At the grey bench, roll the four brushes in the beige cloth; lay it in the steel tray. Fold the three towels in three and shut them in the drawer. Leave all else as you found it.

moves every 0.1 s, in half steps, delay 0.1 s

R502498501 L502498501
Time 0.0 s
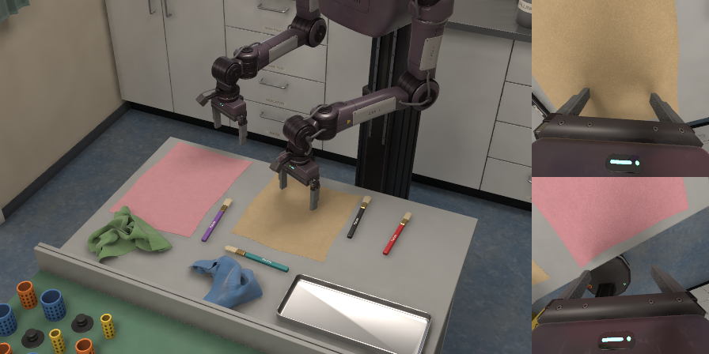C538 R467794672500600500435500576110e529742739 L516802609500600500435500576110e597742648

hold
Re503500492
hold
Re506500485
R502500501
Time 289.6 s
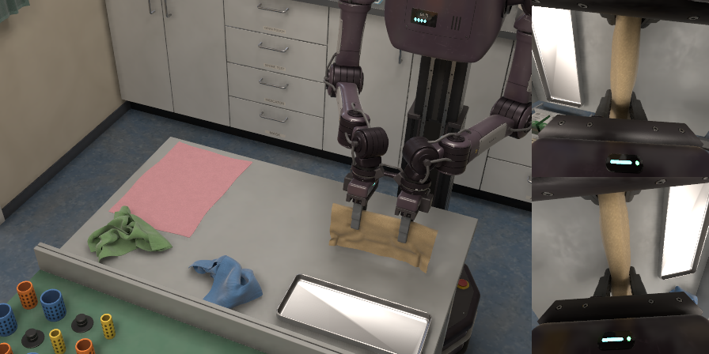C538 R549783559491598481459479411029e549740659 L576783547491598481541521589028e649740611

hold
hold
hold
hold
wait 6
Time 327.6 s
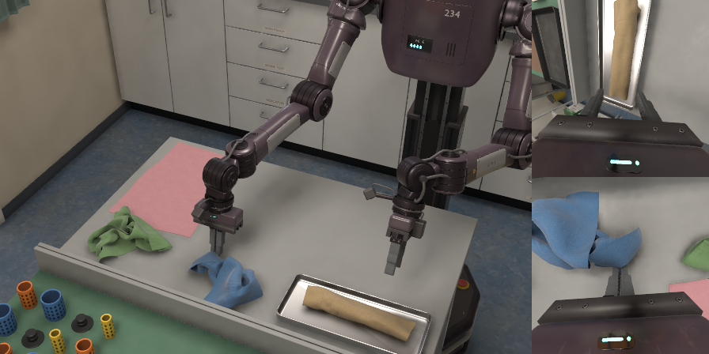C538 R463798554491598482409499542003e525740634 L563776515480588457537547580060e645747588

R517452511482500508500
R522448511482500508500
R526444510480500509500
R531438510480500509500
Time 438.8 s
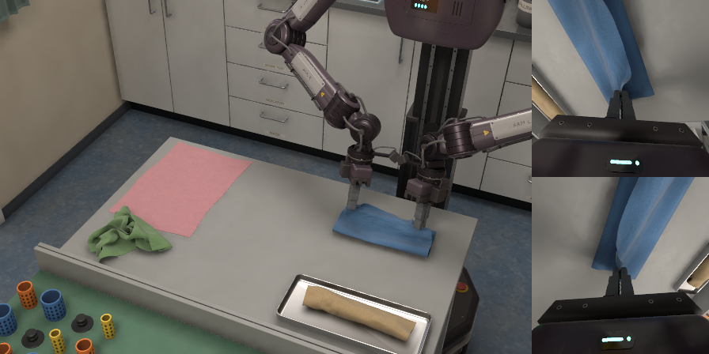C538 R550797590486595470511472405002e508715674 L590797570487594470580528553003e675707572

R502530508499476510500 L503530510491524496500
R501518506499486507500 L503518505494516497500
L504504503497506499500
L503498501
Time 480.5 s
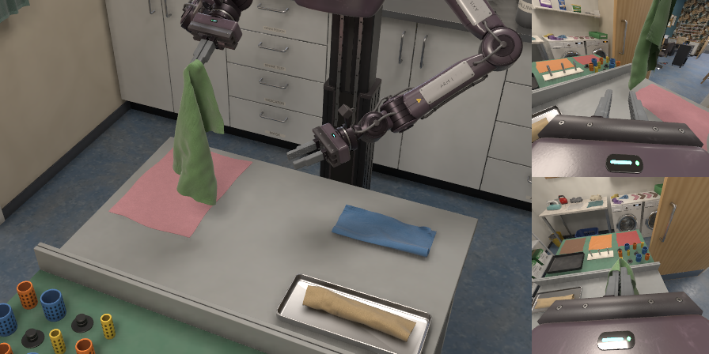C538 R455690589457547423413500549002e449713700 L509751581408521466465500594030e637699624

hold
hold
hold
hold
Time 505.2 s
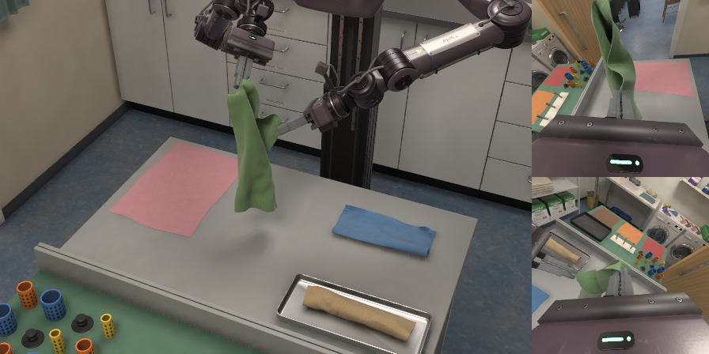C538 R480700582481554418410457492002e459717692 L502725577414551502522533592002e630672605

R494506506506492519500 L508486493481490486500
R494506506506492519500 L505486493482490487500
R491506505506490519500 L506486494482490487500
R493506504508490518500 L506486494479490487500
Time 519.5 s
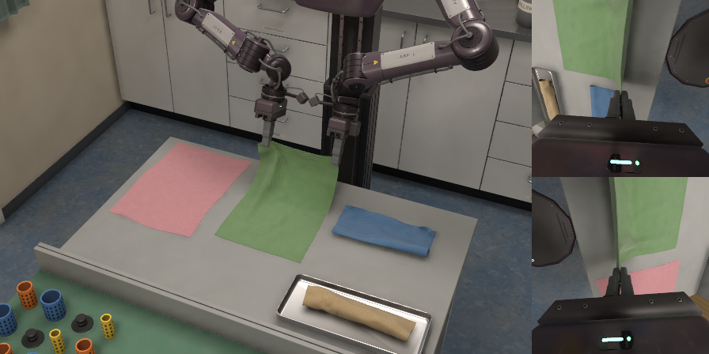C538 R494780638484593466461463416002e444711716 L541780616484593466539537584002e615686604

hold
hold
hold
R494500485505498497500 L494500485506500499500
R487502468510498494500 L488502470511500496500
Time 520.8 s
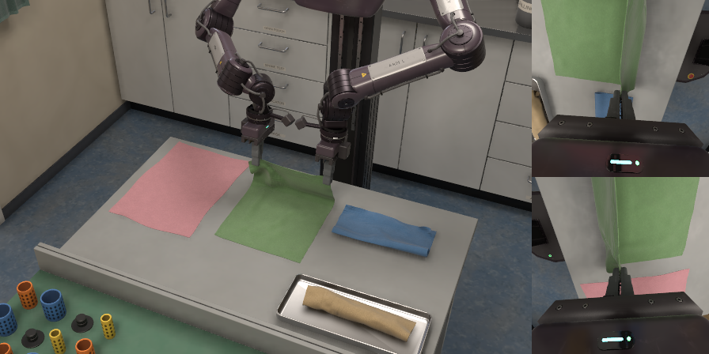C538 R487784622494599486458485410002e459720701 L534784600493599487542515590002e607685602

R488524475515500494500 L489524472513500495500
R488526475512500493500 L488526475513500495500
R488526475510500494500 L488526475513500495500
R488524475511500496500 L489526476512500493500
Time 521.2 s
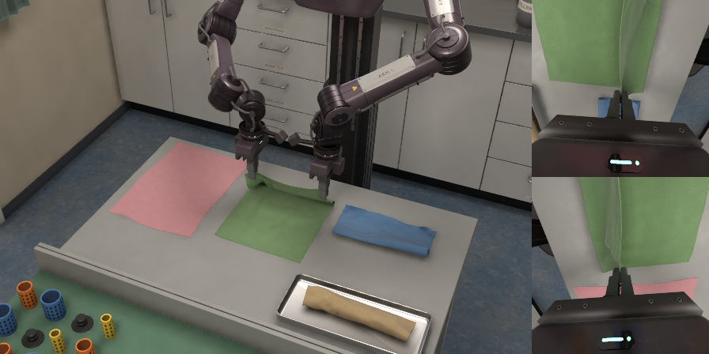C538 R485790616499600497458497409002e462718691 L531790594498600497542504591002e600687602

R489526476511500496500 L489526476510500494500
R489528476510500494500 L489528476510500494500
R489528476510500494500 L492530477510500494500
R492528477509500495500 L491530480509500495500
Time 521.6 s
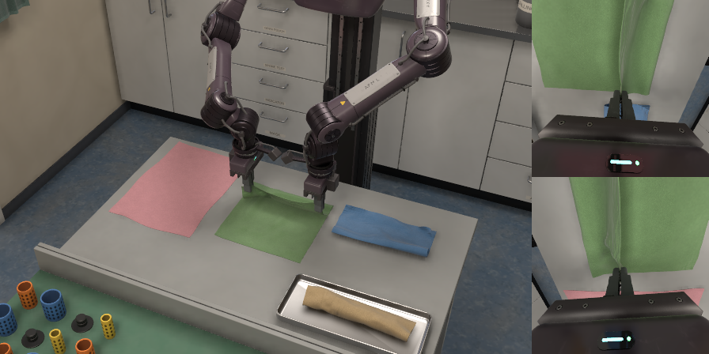C538 R482797610503600506458506410002e465714680 L528797588503600506542493591002e589689603

R492530482510500497500 L492530482509500495500
R492528486508500498500 L494528485508500498500
R497516495503500498500 L498516492
hold
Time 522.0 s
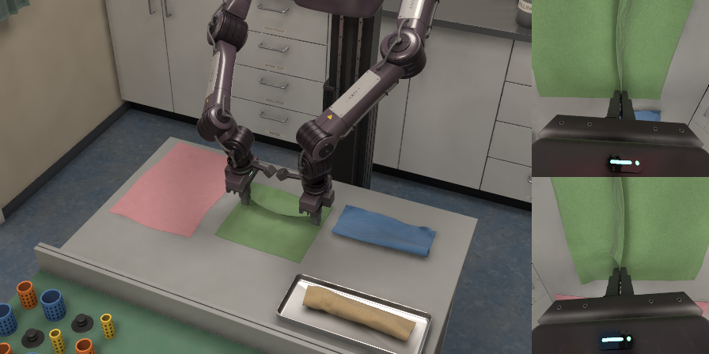C538 R480804605506599512458514410002e470708669 L526803584505599513542486590002e576692608

L502498503499500498500
hold
hold
R501498502
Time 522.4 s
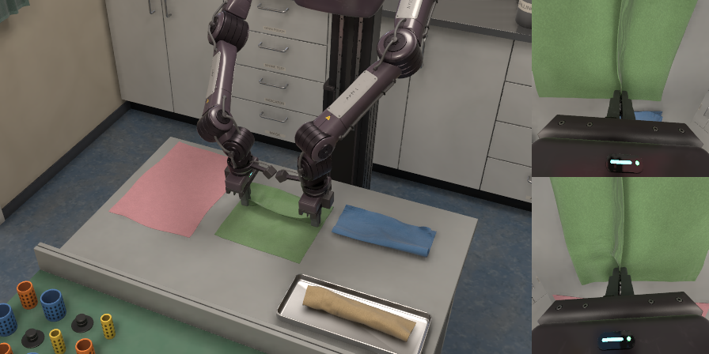C538 R480804605506599512458513410002e471707669 L526804584506599512542486590002e574693609

hold
hold
hold
hold
R500498504500500500513 L504498503500500500513
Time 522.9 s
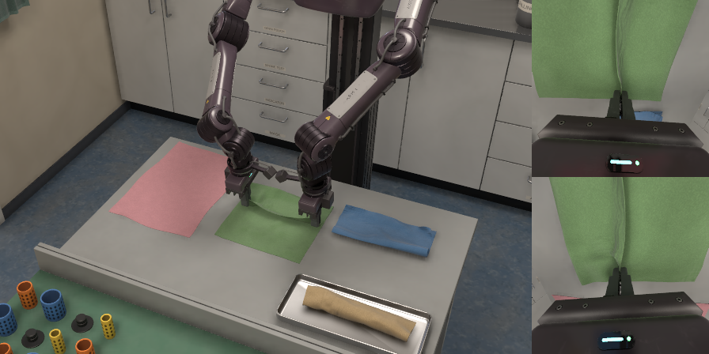C538 R480804605506599512458513410002e471707668 L526804584506599512542486590002e573693609

hold
hold
L503498505
hold
hold
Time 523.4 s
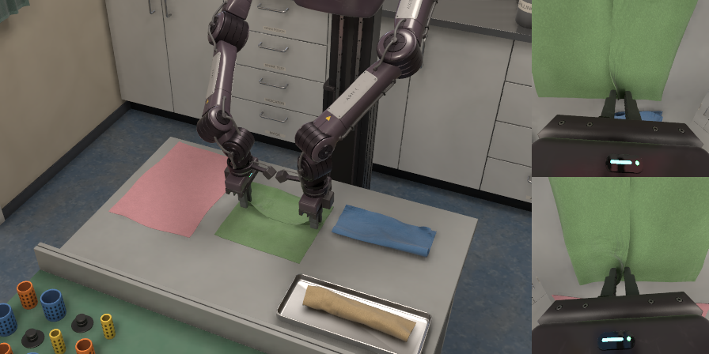C538 R480804605506599512458514410015e471707668 L526804584506599512542486590015e574693609

L502496503
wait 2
R497498499497500502500 L500498500497500502500
R494498497493500504500 L499500494493500504500
R492498498491500505500 L500500491491500505500
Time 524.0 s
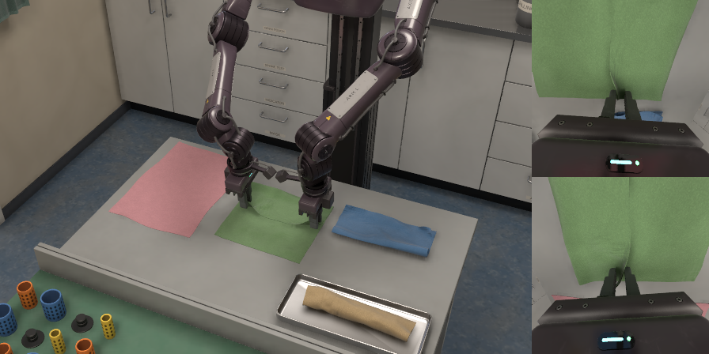C538 R480804605505599511458513410015e471707669 L526804583505599512542487590015e574693609

R489498497490500503500 L498498492491500505500
R490498494490500503500 L497498490490500506500
R489498492490500506500 L496496489489500504500
R489498492491500505500 L496496489490500503500
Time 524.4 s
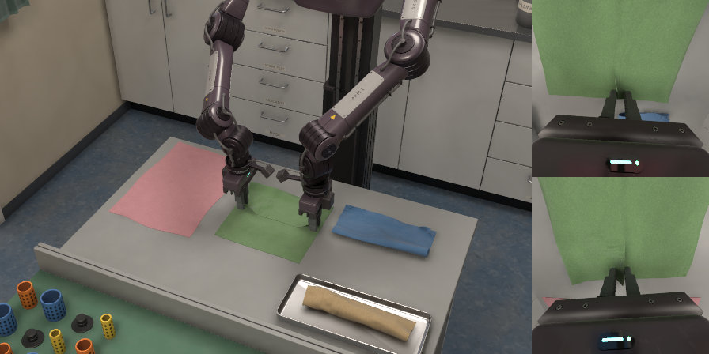C538 R478804603503600505458506409015e468709673 L525804581502600506542494590015e578692607

R487496493490500503500 L496496489491500505500
L499498494
R498498501498500501500
R501498502
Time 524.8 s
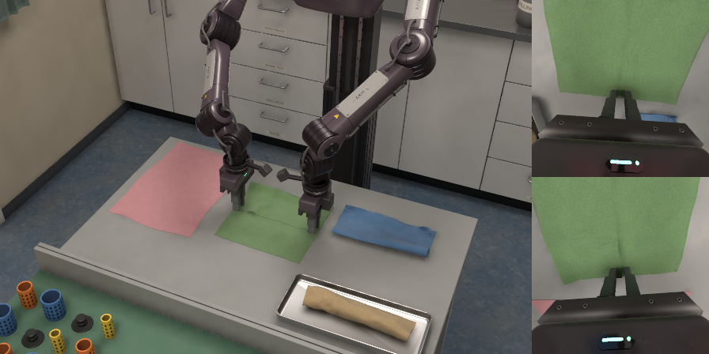C538 R475804601500600498458499409015e465711676 L524804578499600499542502591015e581692606

hold
R501494502498502501509 L501494502498498501509
R501478497497512502500 L496478497496490500500e499488494
R498462492492522502512 L492462493494478501512e506480490
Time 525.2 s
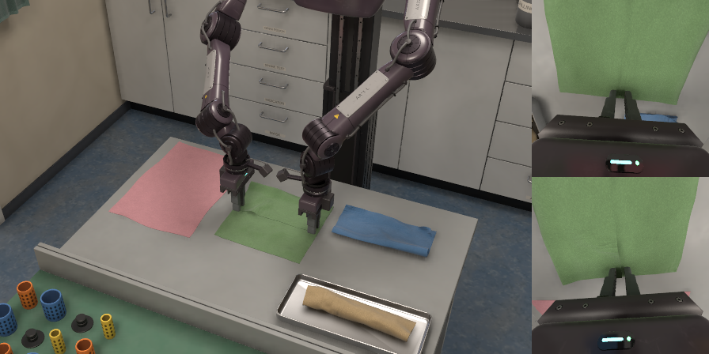C538 R475804601499600498457498410015e465711676 L524804578499600498542502591015e581692606

R496462493494528501500 L493462495495472503500
R499472498497530499516 L496470500497470504504
R501478497499530498500 L497478502501470502500
R501480497499530498503 L496482500501470502503
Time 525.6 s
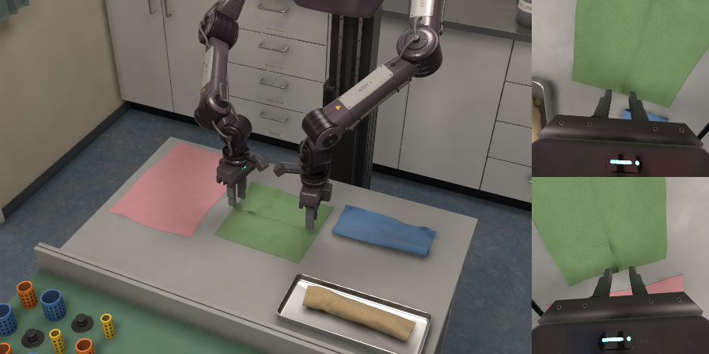C538 R474797599498600495441494420031e464712678 L523796577497600494524506597031e585689604

R502482499499530498500 L497482502501472502500
R502484499497528499503 L497482502501472502503
R502484499497528499500 L498484501499470503500
R501486502499530498504 L499488503498470501504
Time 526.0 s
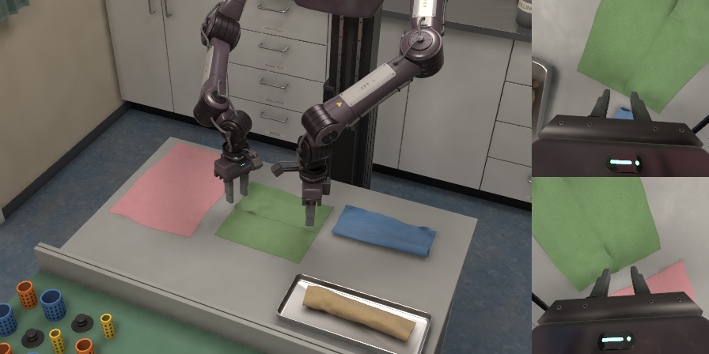C538 R475793598498600494424494435037e465713679 L521793576497600495501505600037e585689604

R503488501499530498500 L499490503501470502500
R503490501499530498503 L499490503501472502503
R501494502499530498500 L501494502499472503500
R501496502500526500500 L499496503499472503500
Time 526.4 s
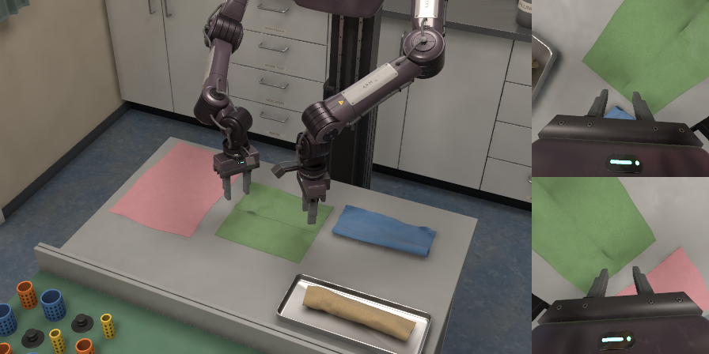C538 R475791598498600494411495454044e467715680 L521791576497600494479505598044e586690604

R501498502498516501500 L501496502500482500500
hold
hold
L499498503
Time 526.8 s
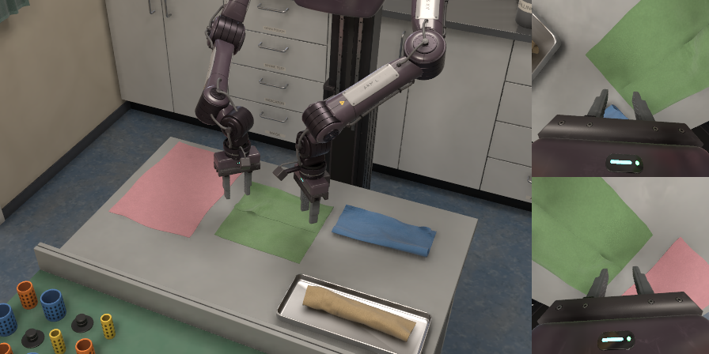C538 R475791598497600493406495466044e468716681 L521790576498600494466505594044e587691605

hold
B506500500
B516500500
B527500501
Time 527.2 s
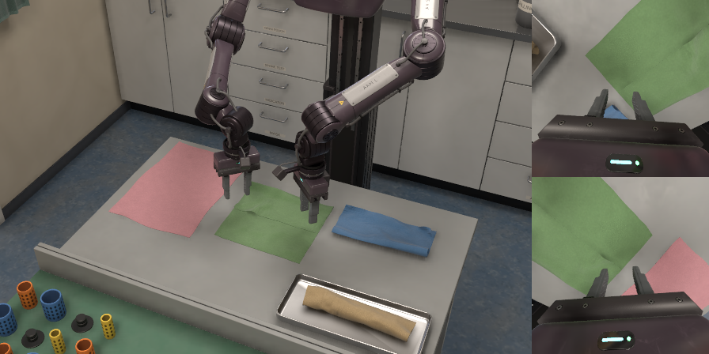C538 R475790597497600493406494466044e468716680 L521790576498600493466505594044e586691604

R497502495502500499500 B532500501
B533500500
B528500500
B519500500
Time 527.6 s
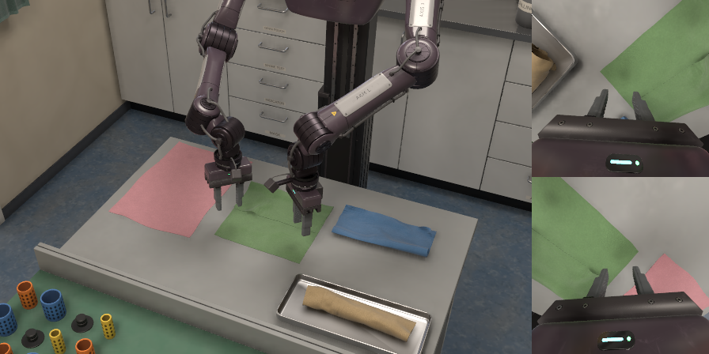C538 R469791585497600494406495466044e463715668 L515791563498600494466505594044e580691593

B508500500
hold
hold
hold
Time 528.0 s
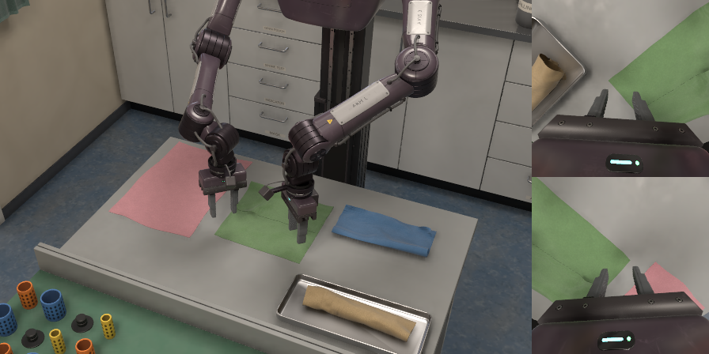C538 R467790581497600494406495466044e460716664 L513790559498600494466505594044e580691588

hold
hold
hold
hold
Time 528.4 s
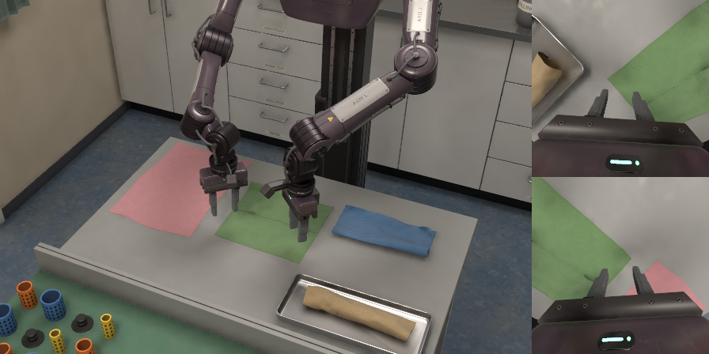C538 R467791581497600494406495466044e461716664 L513791559498600494466505594044e579691588

hold
hold
R502522503502500499500 L499522498502500499500
R501544502503500498500 L494544494504500500500
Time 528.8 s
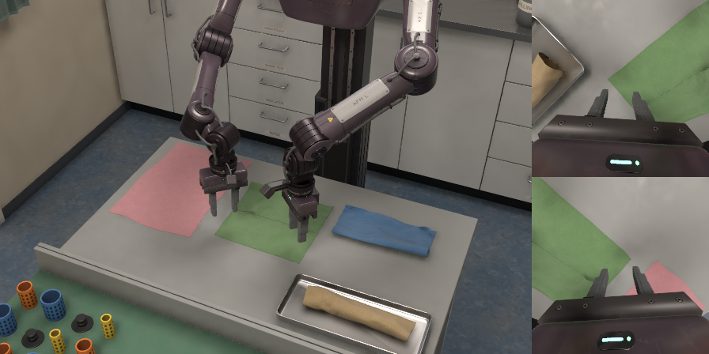C538 R467790581497600494406495466044e460716664 L513790559498600493466505594044e579691588

R498546501505500497500 L493548495504500500500
R497538502 L496540497503500498500
R500532504502500499500 L500530500
R502526503 L501524502502500499500
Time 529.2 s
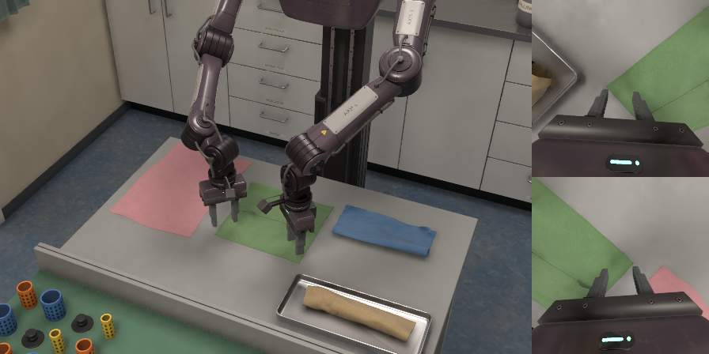C538 R467800581499600497406498466044e461714661 L512800558499600497466502594044e570694592

R504520503502500499500 L504520503
R501514502 L502514503
R500506500 L504508503
R501500502
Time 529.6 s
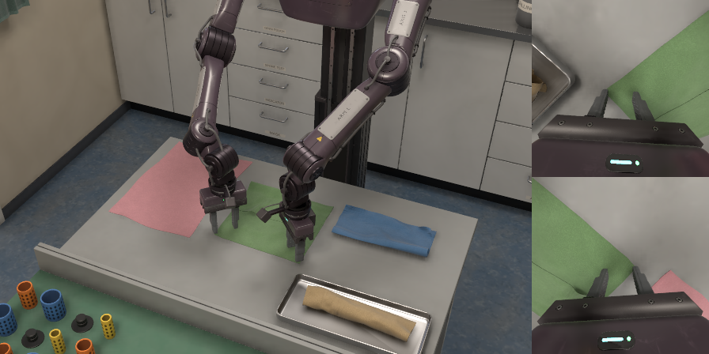C538 R467805581499600498406499466044e463713659 L512805558499600498466502594044e565696595

L502496503
hold
hold
hold
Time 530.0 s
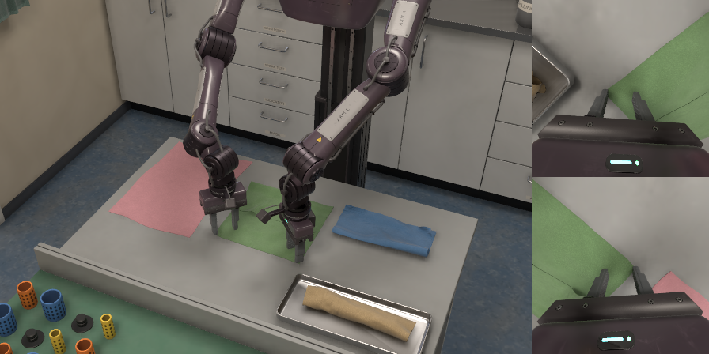C538 R467806581499600498406499466044e463713659 L512806558499600498466502594044e565696595

R499500503 L502500503
R501502502 L502502503
R501504502 L502504503
R502504503 L502504503
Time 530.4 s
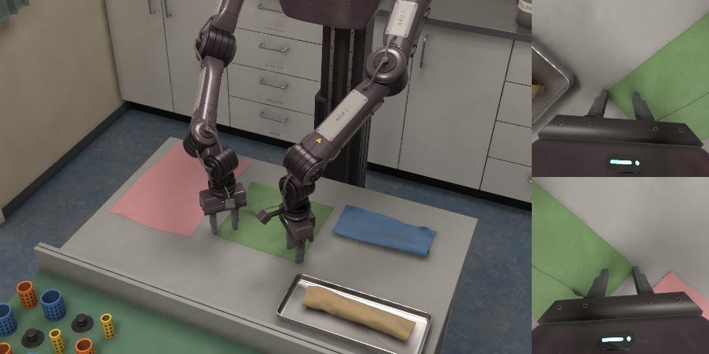C538 R467806581499600498406499466044e463713658 L512806557499600498466502594044e564697595

R502506503 L502504503
hold
L504504503
hold
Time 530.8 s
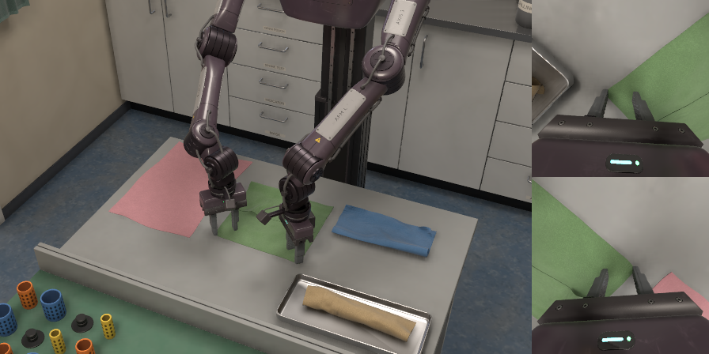C538 R467806581499600498406499465044e463712658 L512806557499600498466501594044e563697596

R502506503500500500496 L503506505500500500496
R503506505 L503504505
R505506504498502501490 L502504508500500500490
R506506506498502501490
R504506507501500502497 L504504507499500498497
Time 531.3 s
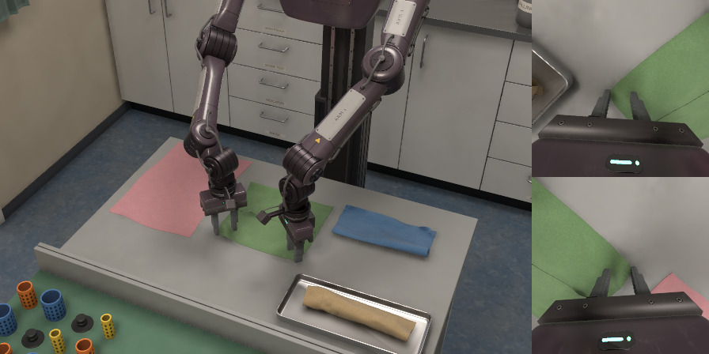C538 R467806580500600498406499466034e463713658 L511806558499600499466501594034e563697596

L502504508
R504506507500500500497 L502504508500500500497
L501504511
R504506507498500501497 L502504508498498501497
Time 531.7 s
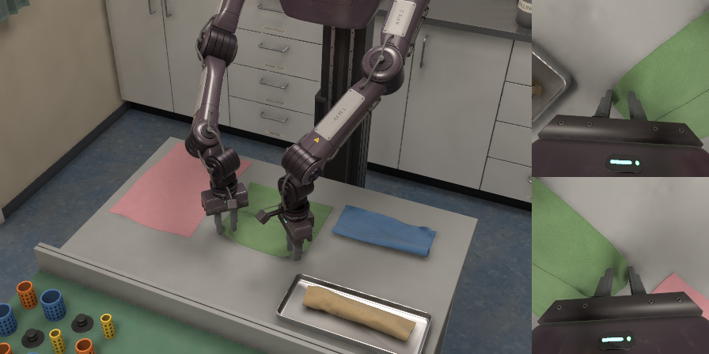C538 R468806581500600498406499466027e464713658 L511806558499600499466501594028e563697596

L503504510
R504504507501500502497 L502504508500500500496
R507506508 L502504508
R504506507500500500496 L502504508500500500497
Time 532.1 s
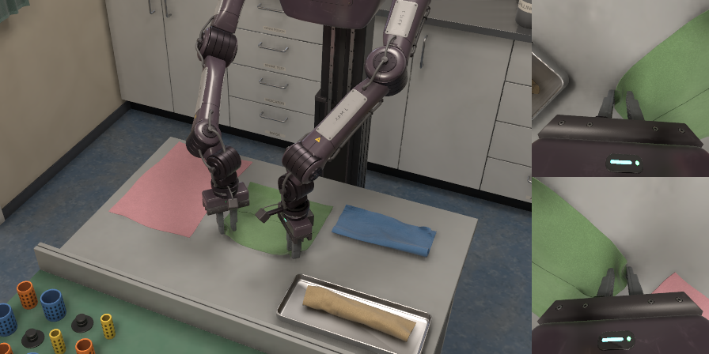C538 R468806581499600498406499465021e463713658 L511806559499600498466501594021e564697596

R506506506
R504506507500500500497 L502504508500500500496
R505506509 L503504510
R504506507500502500496 L503504510499500498496
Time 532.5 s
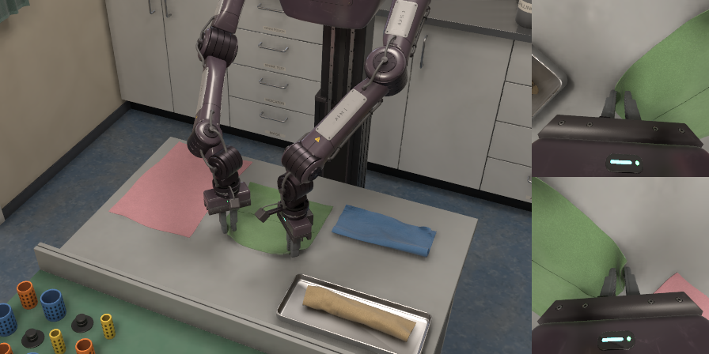C538 R469806581500600498406499465014e464714659 L510806560499600498466501594014e564697596

R505506509 L503506510
R504506507501500502497 L502506508500500500497
R504506507 L503504510
R504506507500500500497 L504504507500500500497
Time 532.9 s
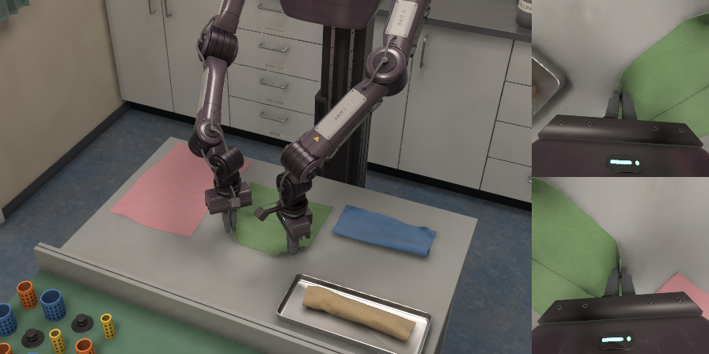C538 R470806582499600498406499466004e464714659 L510806561499600498466502594005e564697596

L504506507
R504506507 L502506508
R505506509 L503506510
L503504510
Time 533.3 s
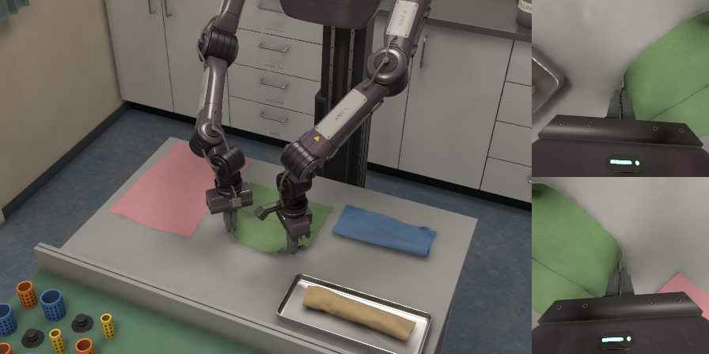C538 R471806582499600498406498466002e464714660 L510806561499600498466502594003e565697596

R504506507
L504506507
hold
hold
hold
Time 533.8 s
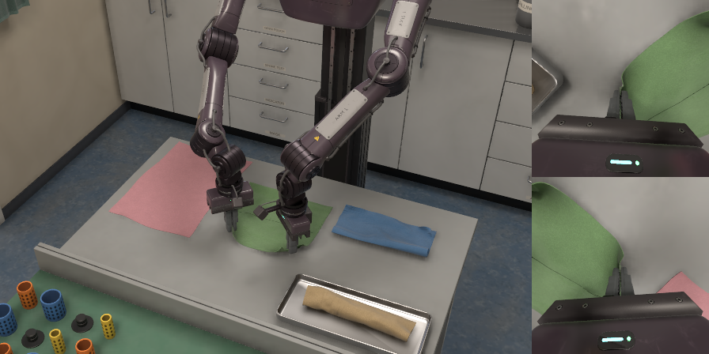C538 R471806582499600498406498466002e464715660 L510806562499600498466502594003e565697596

hold
hold
L504504507
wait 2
R504492507498490501500 L504488507498510501500
R505476509497480504500 L505472509497520502500
R503464510496476505500 L507462508494524501500
R505464513497476502500 L507464512494524501500
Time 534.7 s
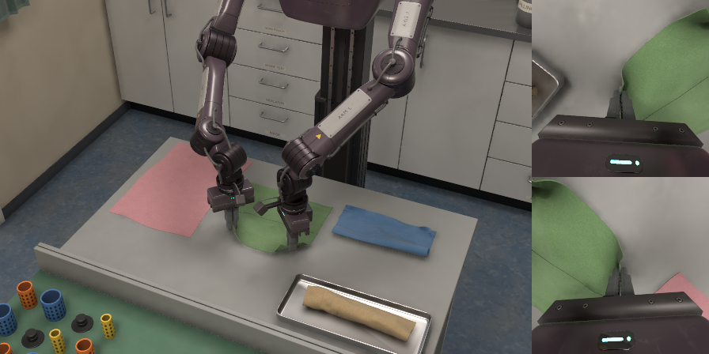C538 R471804582498600497409497459002e463716662 L510804562498600497473503596003e570697593

R506468515497474502500 L509466516496524500500
R505472513496474505500 L509470516496524500500
R507476517496474505500 L508472518494526501500
R510476522496474505500 L510474522493526499500
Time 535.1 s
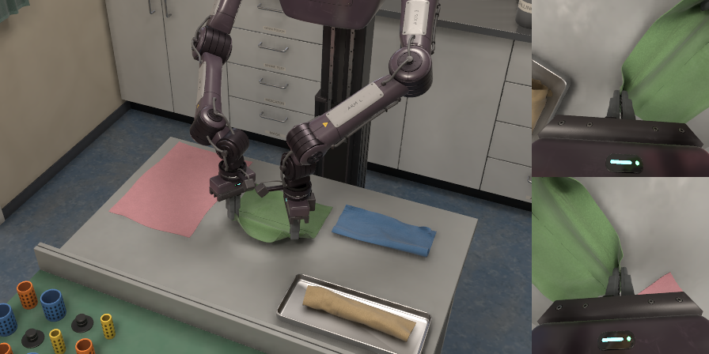C538 R472797585496600493419493442002e459717666 L512797565497600493491507599003e578693589

R512476525496474505500 L515478526493526499500
R513480527497474506500 L515480531493526499500
R512484530497474506500 L515482531493526499500
R512488530497474506500 L516486528493526499500
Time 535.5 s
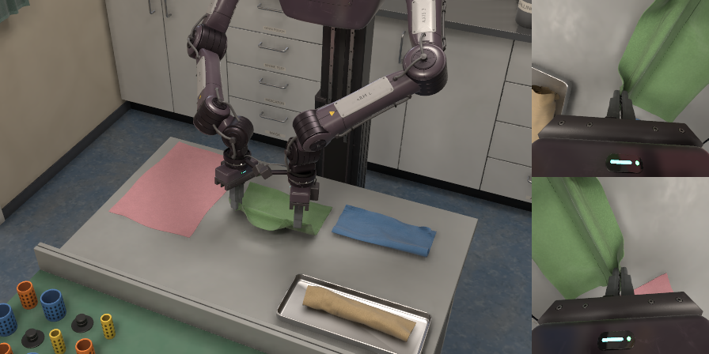C538 R475793590494599489432488428002e456718672 L514792570495599488511512599003e585691587

R512490530497474506500 L515488531493526499500
R512490530495476507500 L518490531492524498500
R513494532495476507500 L518494531492524498500e513488495
R513498532497476506500 L516498532492526498500
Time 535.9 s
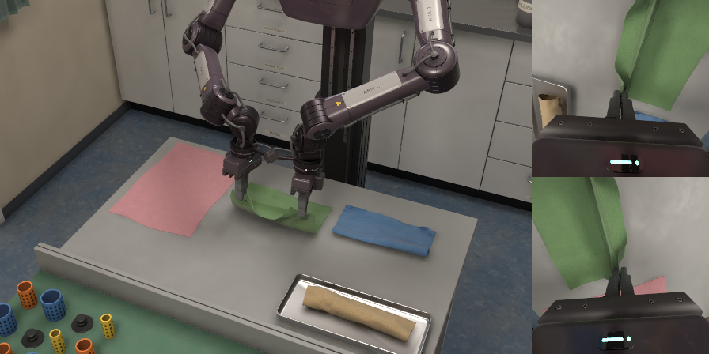C538 R478790596492598484448482417002e452718678 L517789577492598484530517594003e591689586

R511500533498474508500 L517500534492526498500
R511502533498474508500 L518502533492524498500
R513504532498476508500 L519504530491524496500
R512506530498476508500 L517506530491524496500
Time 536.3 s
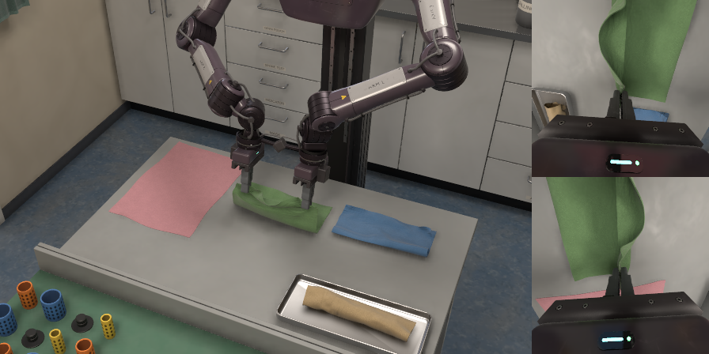C538 R481790602491598480466478409002e447717683 L520789584490597480547522585003e594688586

R509508529496474509500 L517510530491526496500
R508510527497474511500 L517512530491526496500
R510514526497474511500 L513514527490526494500
R510516522497474511500 L514518524490526494500
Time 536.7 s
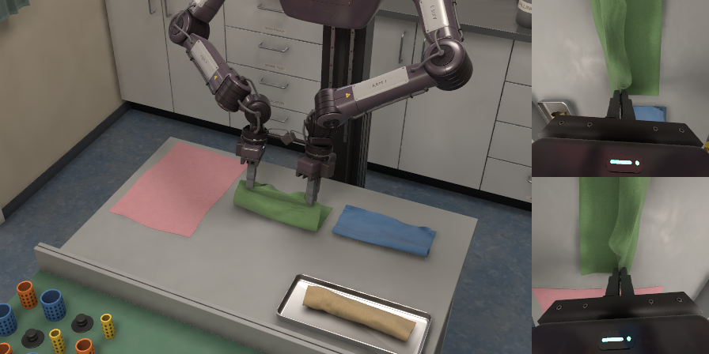C538 R483792608488596476485474405002e442714687 L523791590488596476563526573003e596688586

R506520519497476511500 L512522521491526496500
R507520517497476511500 L508522518491526496500e487498498
R505522513497474511500 L506524515490524494500e480500497
R503524510497474511500 L507526512490524494500e478502498
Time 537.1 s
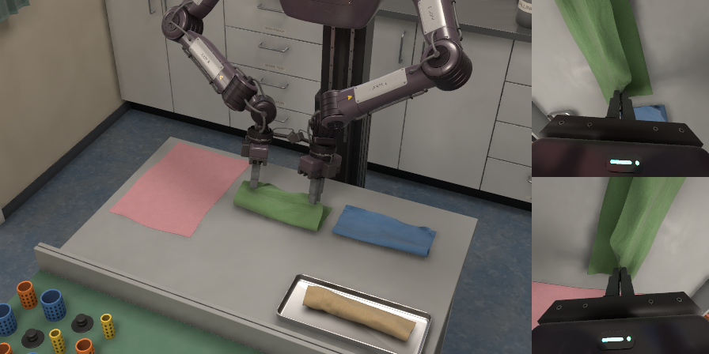C538 R486796613486595471506472404002e438711687 L526795595486595471577528557003e594688586

R502528508499476510500 L506530510490526494500
R502526508499478510500 L504528507491524496500
R503516505498484508500 L502516503494514497500
R501504502499494503500
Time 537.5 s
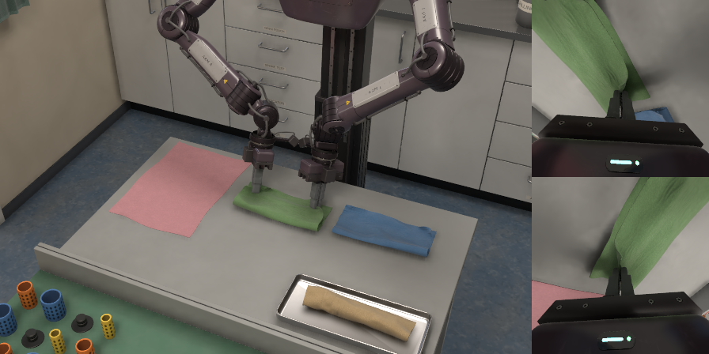C538 R486802614485593467526472408002e436708683 L526802597485593467587528540003e590689586

hold
L501500502
hold
R499500503
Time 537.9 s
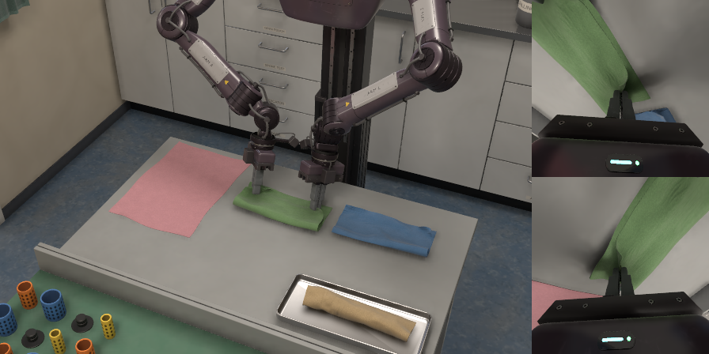C538 R486803614484593467528472408002e436708682 L526803597485593466588528538003e589689586

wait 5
R500500500
L502500499
hold
hold
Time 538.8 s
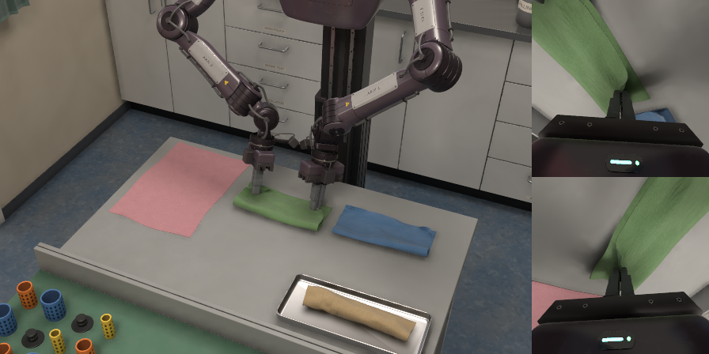C538 R486803614484593467528472408002e436708682 L526803597485593466588528538003e589689586

hold
R501498502506498499511 L501498502505502497511
R501498502513498495521 L502498503512504493521
R501498502517498493500 L503498501516504491500
